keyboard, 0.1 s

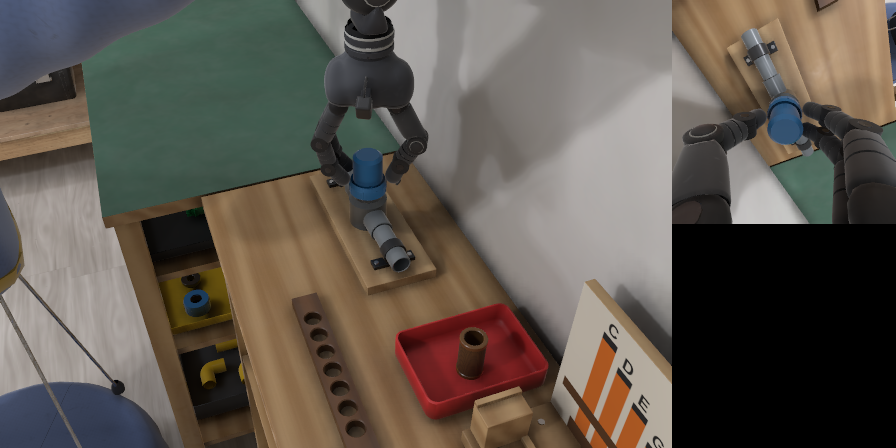R 26 576 777, -1 100 0, -98 -1 18, 46, tips 0 -35 177, 15 34 178, -15 33 178. Camera 1466, -2 66 75, 100 3 0

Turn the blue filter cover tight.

> w1 q10 x1
